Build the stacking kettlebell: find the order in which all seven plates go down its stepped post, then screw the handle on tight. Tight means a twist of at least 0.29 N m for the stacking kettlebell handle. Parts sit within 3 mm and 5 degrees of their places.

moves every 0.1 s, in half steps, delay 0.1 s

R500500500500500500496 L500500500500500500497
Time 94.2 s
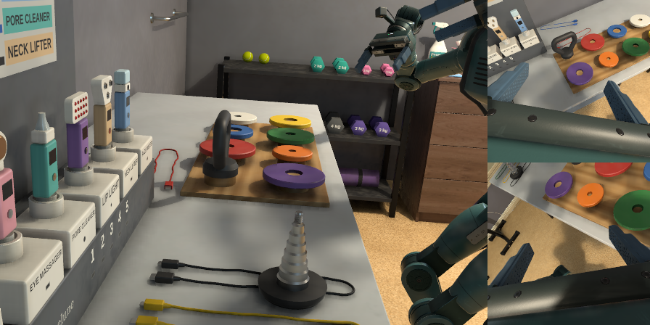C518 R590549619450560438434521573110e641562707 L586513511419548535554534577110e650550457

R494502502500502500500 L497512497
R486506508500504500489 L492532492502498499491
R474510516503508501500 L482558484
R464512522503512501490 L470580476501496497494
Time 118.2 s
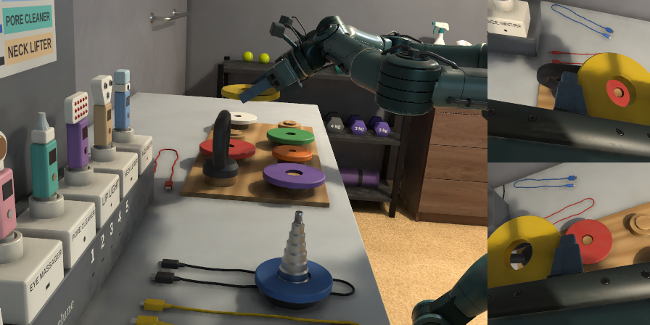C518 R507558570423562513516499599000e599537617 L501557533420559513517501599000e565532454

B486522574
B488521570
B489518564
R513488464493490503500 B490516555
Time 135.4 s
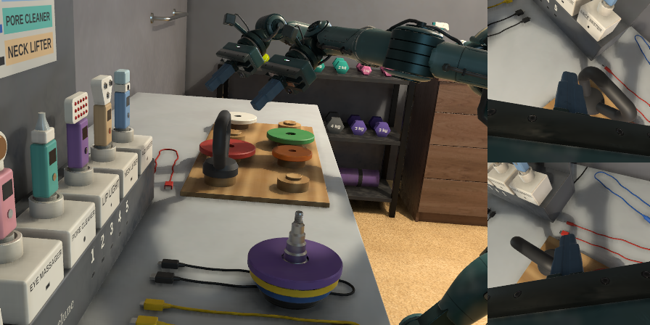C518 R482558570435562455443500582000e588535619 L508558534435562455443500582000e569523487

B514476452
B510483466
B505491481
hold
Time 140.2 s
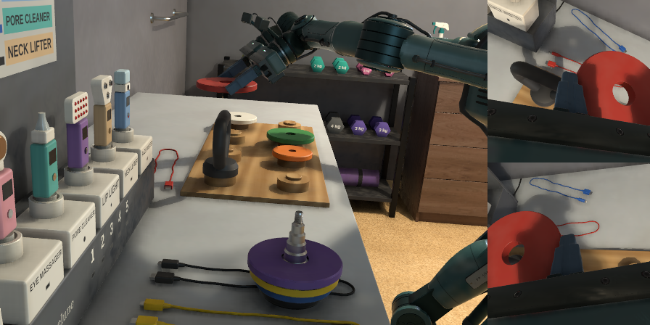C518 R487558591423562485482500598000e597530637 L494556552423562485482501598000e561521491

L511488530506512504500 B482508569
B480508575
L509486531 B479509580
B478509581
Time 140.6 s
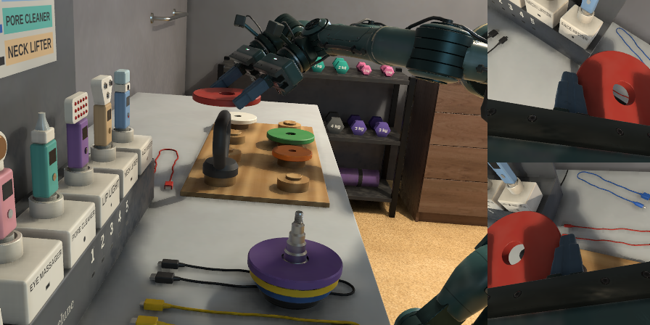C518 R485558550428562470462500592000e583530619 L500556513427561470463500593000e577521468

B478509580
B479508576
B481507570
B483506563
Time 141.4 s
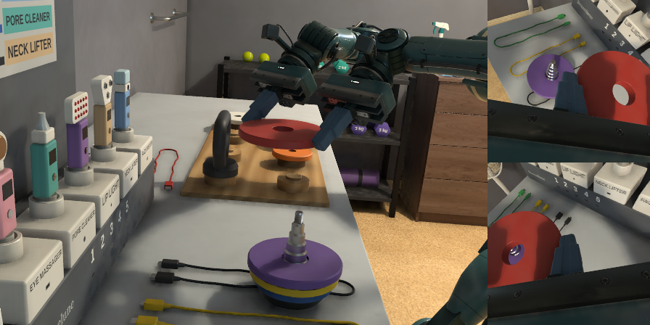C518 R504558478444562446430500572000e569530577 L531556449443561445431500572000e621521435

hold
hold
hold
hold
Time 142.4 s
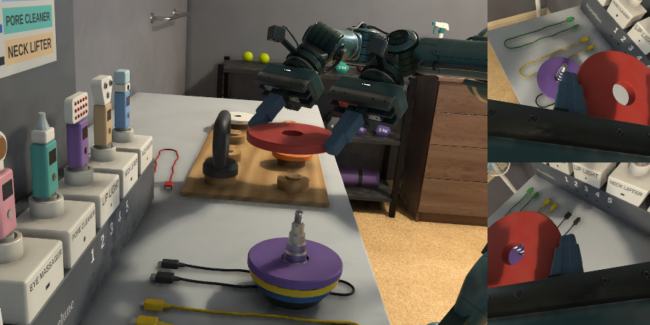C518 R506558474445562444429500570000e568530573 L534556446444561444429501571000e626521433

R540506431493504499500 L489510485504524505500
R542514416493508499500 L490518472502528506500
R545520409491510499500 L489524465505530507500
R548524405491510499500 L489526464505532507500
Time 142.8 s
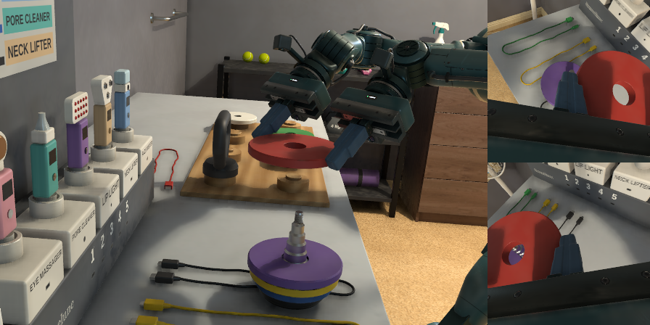C518 R508562467441562449434500576000e568531565 L533560437440561448435500576000e630523424

R547524408493510499500 L488528468504532505500
R546522410493508499500 L487526475504530505500
R543518423491506499500 L488520492505526507500
R540508435490502498500 L488510507505522507500
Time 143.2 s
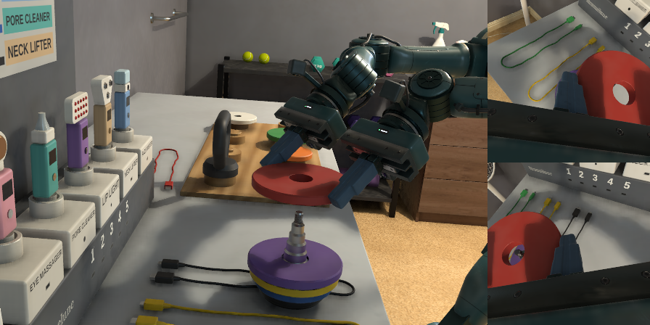C518 R511571455435562457444499583000e569534551 L533568422434562457445500583000e637529413

R534496453 L489496529
R531488461 L489488540
L488484547503514507500
hold
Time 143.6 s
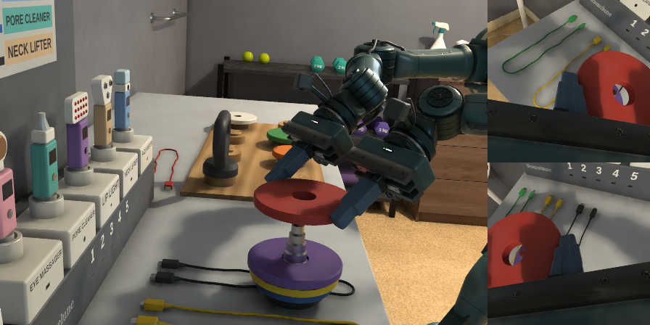C518 R513574451433562460448500586000e571536545 L533572417433562459448500586000e639531410

L489484544505514507500
hold
hold
L488484547
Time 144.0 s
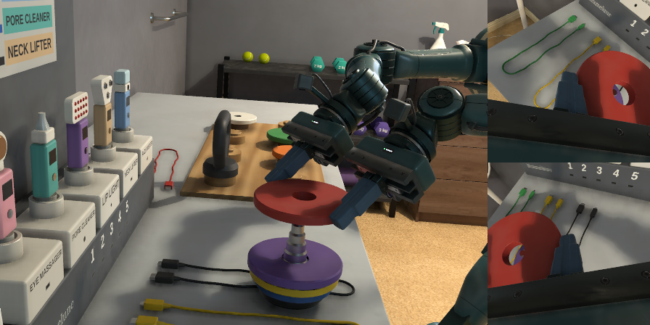C518 R513574451433562460448500586000e571536545 L533572416432562459449500586000e640531410

R526486465 L487488545
R523496462 L484498544
R522514460 L481514543
R522534460 L481536543
R525546461 L482548545
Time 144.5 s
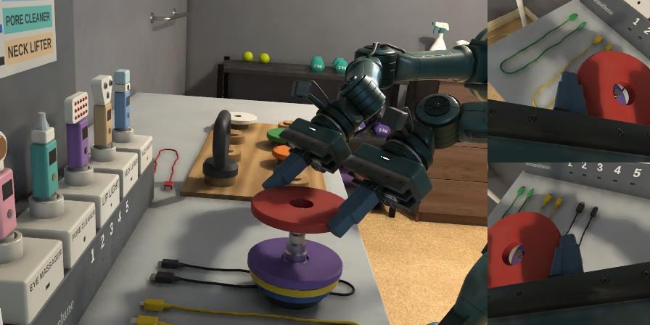C518 R512578450433562460448500586000e571538544 L532576416433562459448500586000e639532411

R527546462 L486546548
R529536461 L488536549e493516509
R530522463 L488524549e494514507
R530512463e505508487 L486514549e495510509
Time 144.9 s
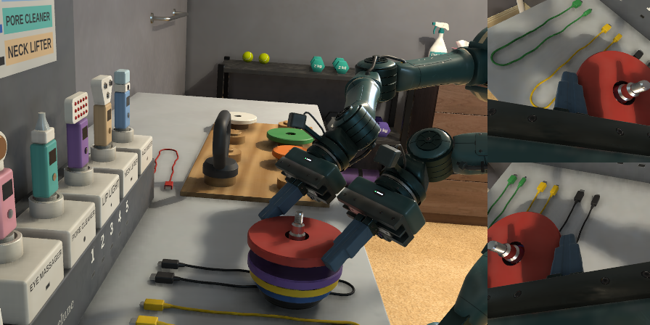C518 R511590450433562460448500586000e572544542 L531588415433561459448500586000e638538412

R528508464 L487510551
R527498462 L486502549
R530500463 L486500549
R529494461 L486494549
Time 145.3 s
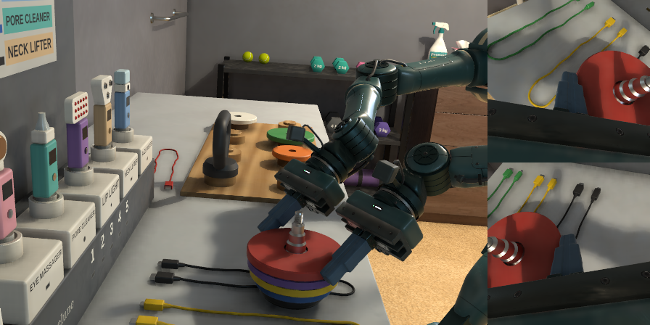C518 R511595450433562460448500585000e573546542 L531592415432561459448500585000e638541413

L486494549
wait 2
R523492468 L488494542
R518492475493494499500 L491494534506512504500
R506490489496498500500 L497492519503508503500
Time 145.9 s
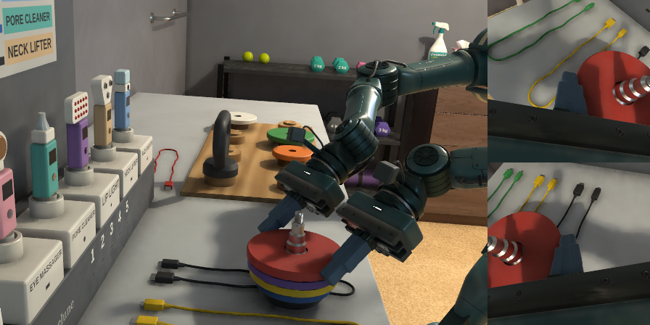C518 R511595450433562459448500585000e573546542 L531592415432561459448500586000e638541413

R494482502498502501500 L503486503500504500500
R490460511 L506462493
R488438518500504500500 L509438485
R502430519 L516430491
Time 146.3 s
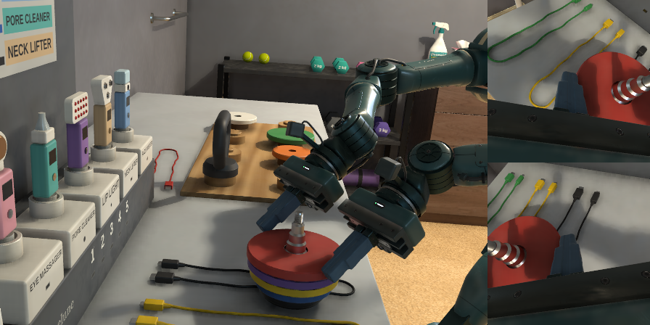C518 R510591450432561459448500586000e572545543 L532589415431561460449500586000e639540411

R519428518500504500500 L522434501500502500500
R544446522500506500500 L533452516499506498500
R561468526500508500500 L543474529501508497500e528476475
R562486523500508500500 L541494530502508499500e525482478
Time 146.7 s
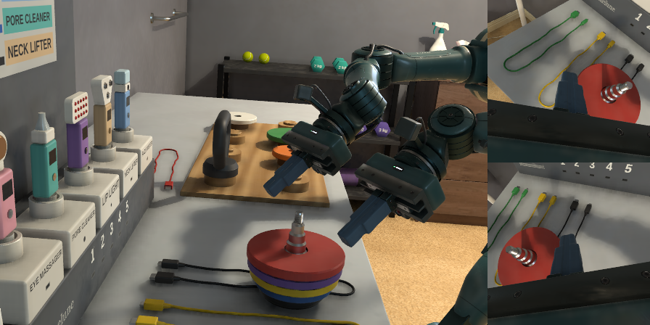C518 R514578455431561461451500587000e570538549 L537576415431561461452500587000e643533406

R549494518500508500500 L532500523502506499500e521494482
R528500510 L519504514e513502490
Le502498499
Re500502500
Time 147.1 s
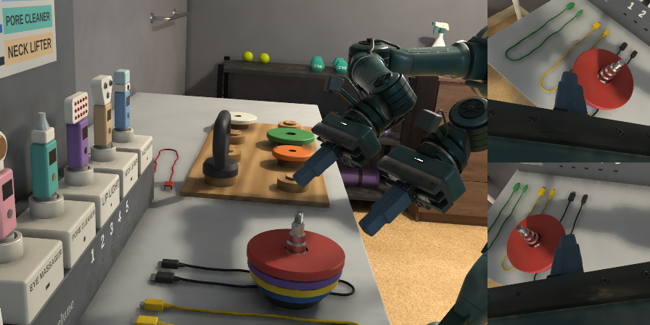C518 R525575458429561465455500590000e569536552 L544575420429561465455500590000e648531403

Le500498500
hold
hold
hold
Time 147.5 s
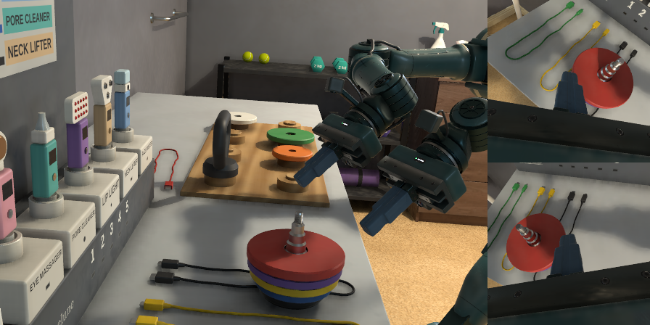C518 R525576458429561465456500590000e569537552 L544576420430562465455500589000e648531403

L500500500
B500500498
B500500492
B500500483
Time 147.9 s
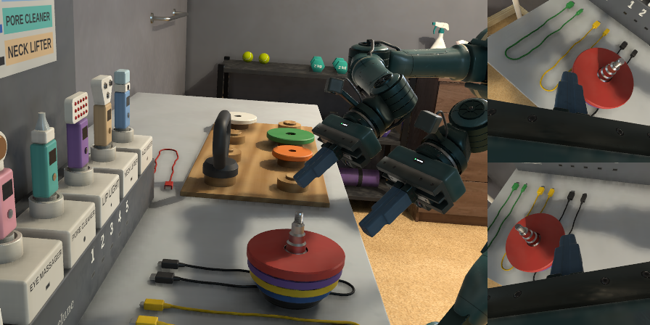C518 R525576459429562465456500590000e569537552 L543576421429562465456500590000e647531403

B500500473
B500500465
B500500457
B499500449
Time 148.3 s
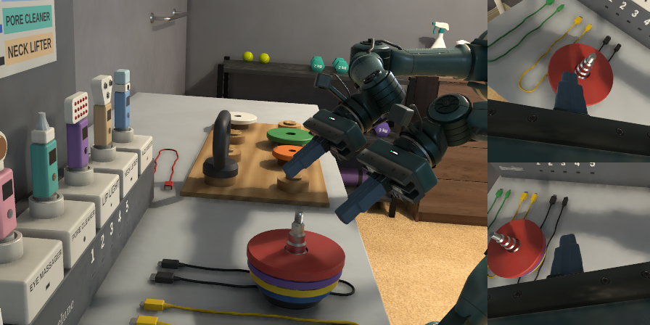C518 R520576472427561471463500593000e572537560 L535576433427562471463500593000e639531406

B499500441
B499500435
B500500428
B500500424
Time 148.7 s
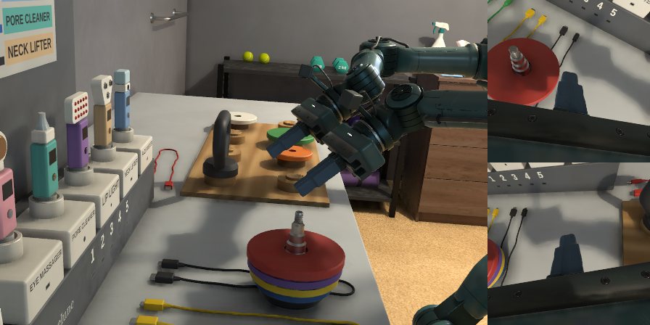C518 R514576501423561484480500598000e580537578 L523576460423562484480500598000e621531414

B499500420
B499500417
B499500416
B499500414
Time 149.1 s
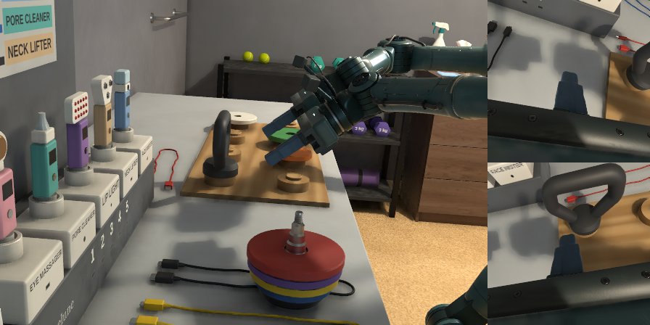C518 R515576541421561503503500600000e596537600 L513576498421562503503500600000e599531431

B499500414
B500500415
B500500417
B499500421
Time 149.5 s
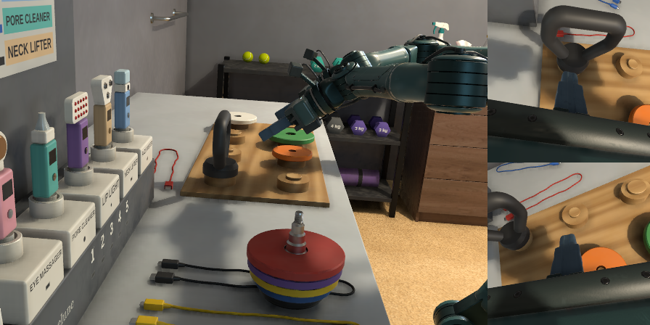C518 R525576582424561522528500596000e619537619 L514576541424562522528500596000e580531454

B499500425
B499500430
B500500435
B500500441
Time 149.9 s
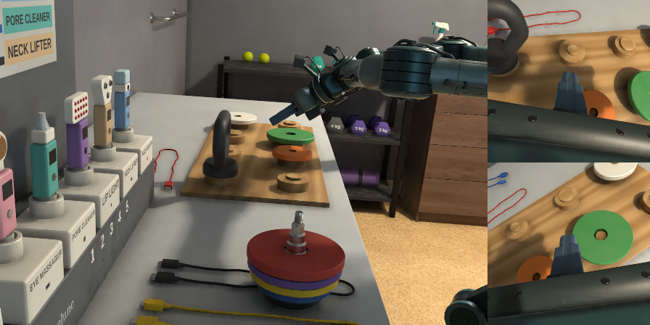C518 R543576614431562538548500588000e642537630 L522576576431562538548500588000e568531478

B500500449
B499500457
B500500466
B500500475
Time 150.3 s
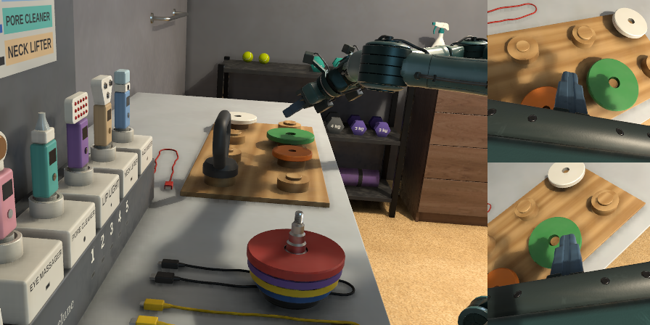C518 R557576633437562547560500580000e660537635 L532576599437562547560500580000e564531497

B500500484
B500499492
hold
hold
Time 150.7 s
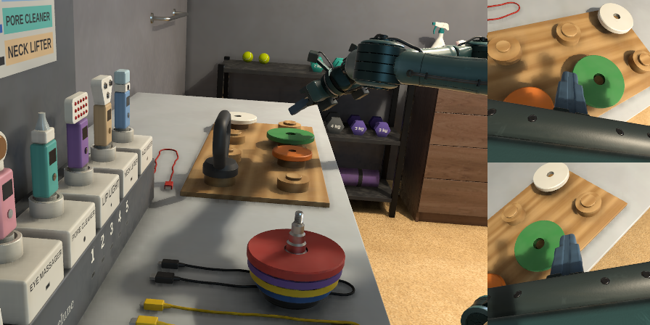C518 R562576638439561550563500578000e666537636 L536576605439562550563500578000e563531503

hold
hold
hold
R492514506 L492512506
R483530512 L484526513
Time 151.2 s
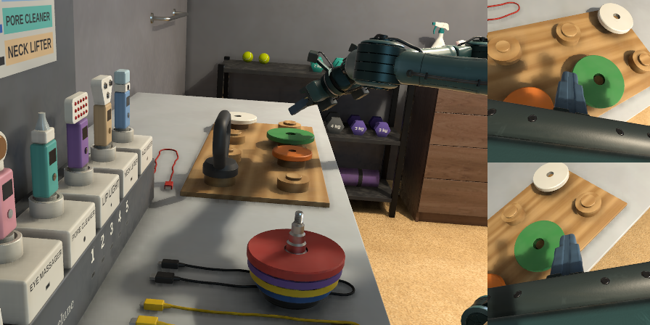C518 R562576638439561550563500578000e666537636 L535576605439562550563500578000e563531503

R471552519 L475546522501500502500
R465564524 L469556529
R462570527 L464562528
R463568525500498500500 L468560527501498502500
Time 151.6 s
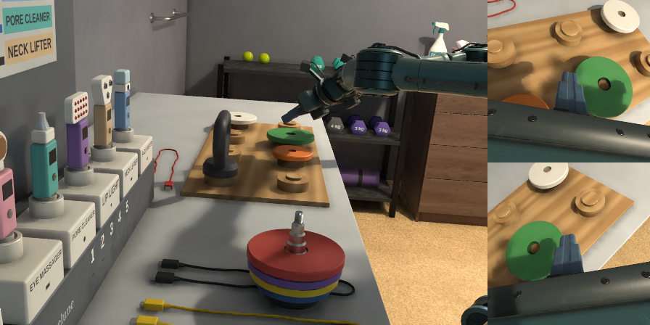C518 R557585642439562550563500578000e663542633 L530584609438561550563500578000e564536508

R470560517 L476556521
R480550509 L487548516501500502500
R487536501 L496532511
R491522493501498502500 L505520511
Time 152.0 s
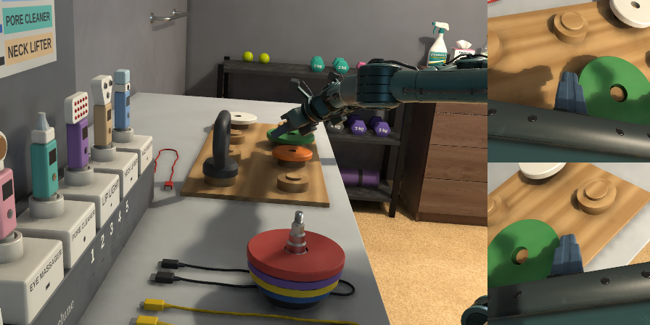C518 R551598645439562549563500578000e658549628 L525595614438560549562500578000e567543514

R489508479499496503500 L516508517502504499500e506500513
R485500470497494503500 L527500523503508497500
R482494464495492504500 L531494526505510496500
R480488459495490504500 L537486530
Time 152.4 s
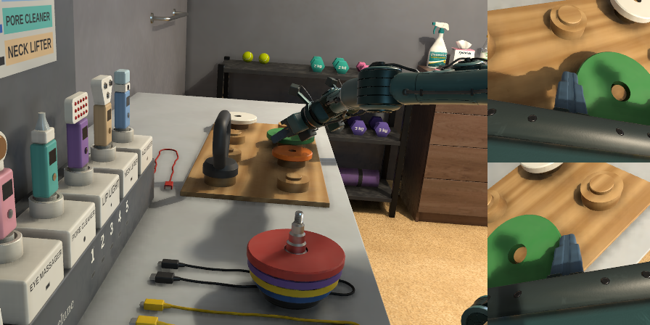C518 R550600644438561549562500578000e656550626 L526598615438560550563500578000e568544516

R482474458 L537472530
R484454457 L541454528
R492430451 L546430521507512497500
R502414445e511456519 L556414513
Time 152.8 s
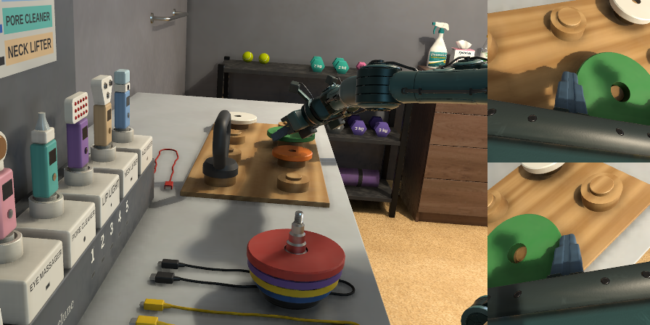C518 R550598644438562549562499579000e657549627 L526595615438561549562501578000e567543515

R516404436 L567404504
R527400432496492506500 L576400495
R535404428 L581402491e490444467
R535408428496492506500 L580406489
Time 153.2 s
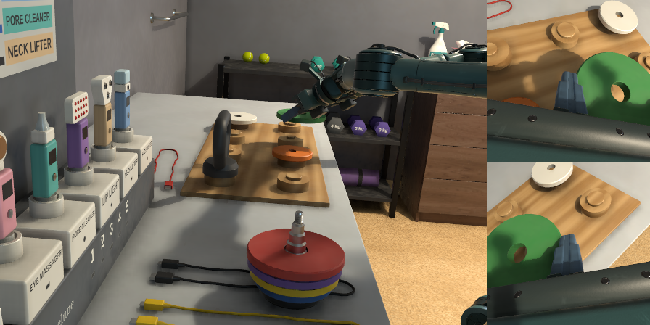C518 R556582639439562549562499578000e662540633 L533580610438561549563501578000e564535508

R527426436 L571424493
R516444445 L559444501
R503466455496492506500 L544464511
hold
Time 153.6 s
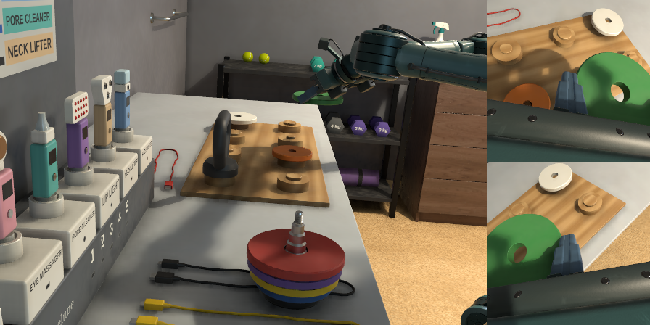C518 R565569633439562549562499578000e667534637 L541567604438561550563501578000e563526502

hold
hold
hold
B500500502
B500500508
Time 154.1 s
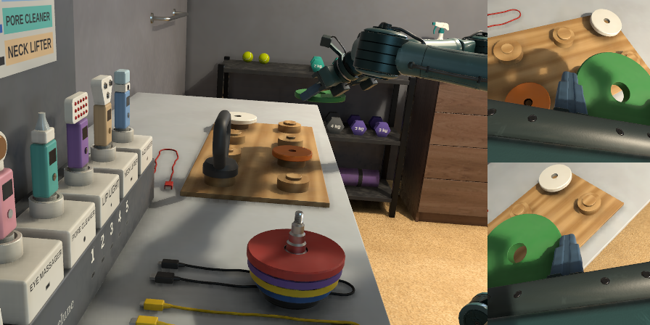C518 R566568632439562549563500578000e667534637 L542566603439561550563501577000e563526502

B500500517
B500500526
B500500535
B501500544
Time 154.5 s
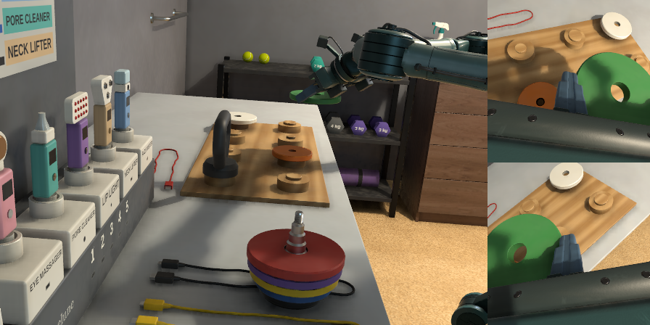C518 R560568626436562546558500581000e662534637 L537566596436561546559501581000e564526497

B501500552
B501500558
L526486526 B500500565
B500501571
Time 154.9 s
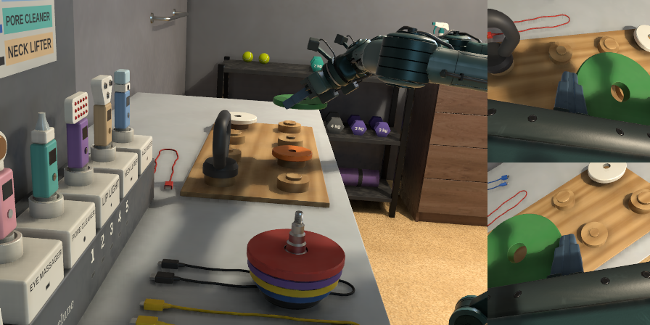C518 R545568606430562535545500589000e646534632 L527566572430561536546501589000e568526480

B501501575
B501500579
L520486531507510501500 B501500582
B501500585
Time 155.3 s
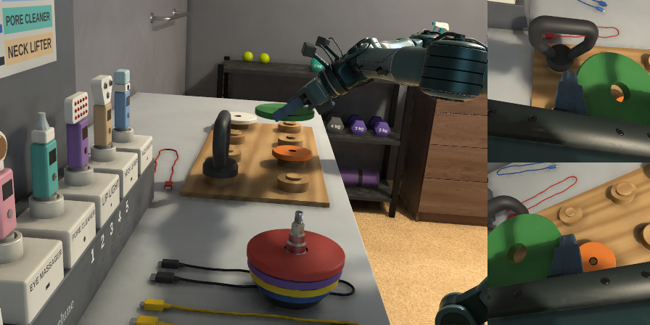C518 R529568573424562519524500597000e622534622 L519566537423561520525501597000e579526456

B501500586
B501500585
B501501584
B501501583
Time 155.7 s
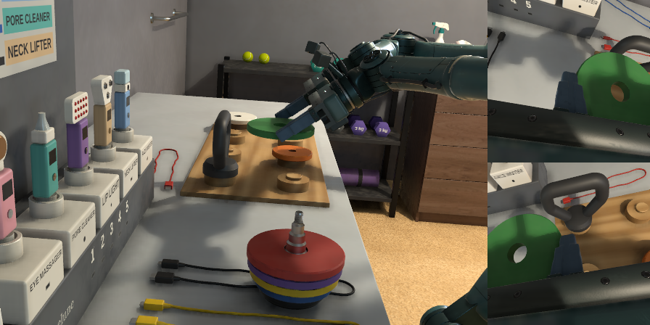C518 R520568533422562500500499600000e599534604 L520566496421561500501501600000e597526432

R511486465 B500500580
B500500575
B501500572
B501500566
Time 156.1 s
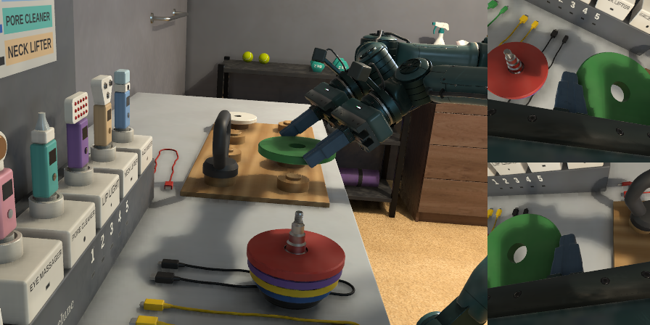C518 R521568496424562482477499597000e581534582 L530566459423561482478501598000e620526415

B501500559
B500500552
B500500544
B500500536
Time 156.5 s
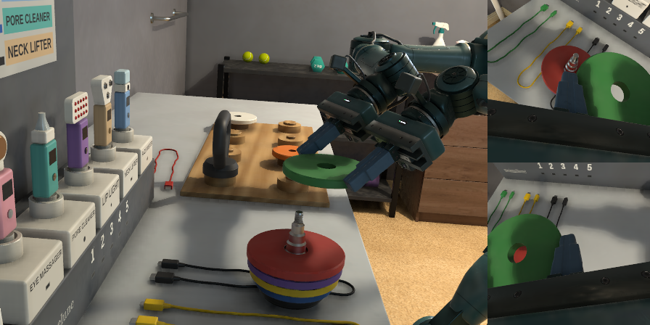C518 R527568469428562470461499592000e572534563 L542566435427561469462501593000e639526405

B501501527
B501500518
B500500509
hold
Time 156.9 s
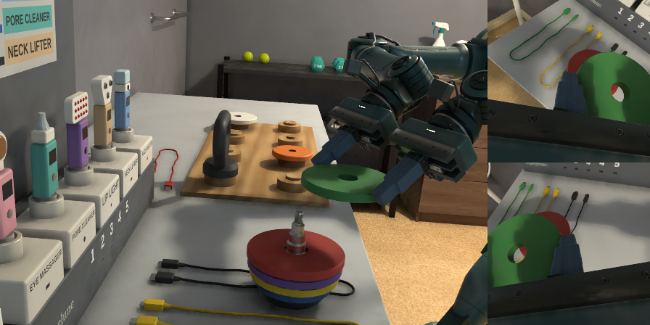C518 R531568458430562465454499589000e568534553 L548566424429561464455501590000e649526402

hold
hold
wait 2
R521488473 L489486535
R507490466 L473490529
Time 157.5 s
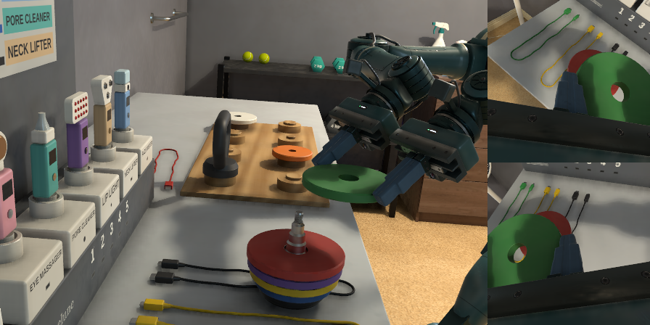C518 R531568458430562465454499589000e568534553 L548566425429561464455501589000e649526402

R488494457493492499500 L453494522504512505500
R467502444493494499500 L429502513
R458508438493496499500 L418508507505514507500
R465510439 L424512511
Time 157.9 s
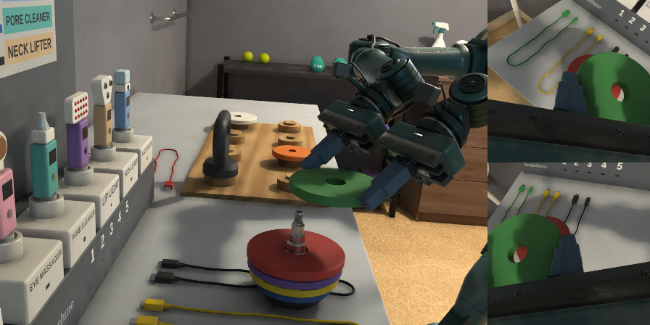C518 R524570455430562465455499589000e569535549 L541568422429561465456501590000e646528405

R481506447 L443506518
R503496457491492499500 L466496532505512507500
hold
L488484542
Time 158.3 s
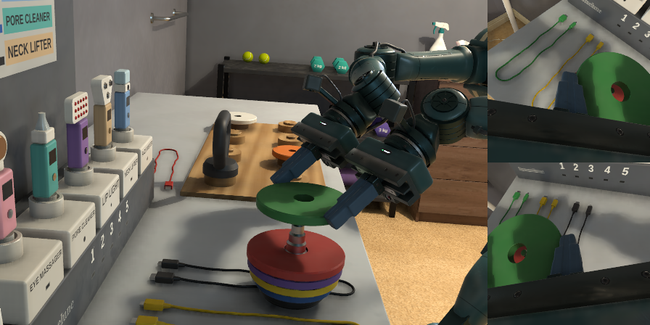C518 R515574451429562466457499590000e571537542 L530572417429561466458501591000e641531409

hold
hold
hold
R524494466 L487494540
R521504463 L484504539
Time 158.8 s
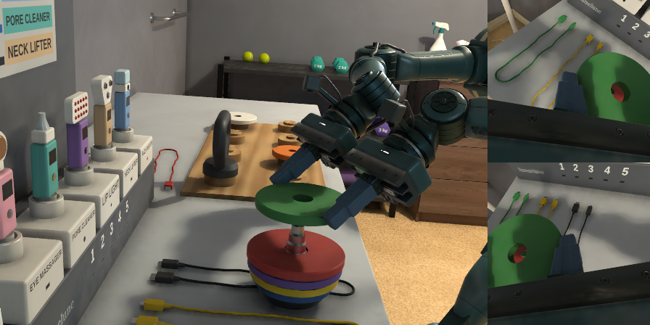C518 R515574451429562467457500590000e571537542 L530572417428561466458501591000e640531409

R521522463 L484522539
R523532462 L485532541
R525536463 L488536542e491516510
R526530465 L489530544
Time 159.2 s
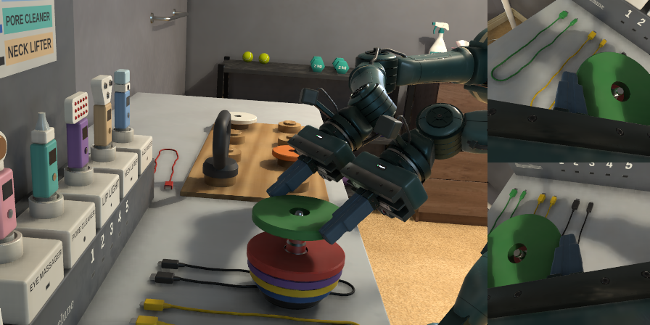C518 R514581450429562466457500590000e571541541 L529578416428561466458501591000e640535410

R527520467 L489520546
R527514467 L490514548
R526504465 L488506547
R527502467 L489504546
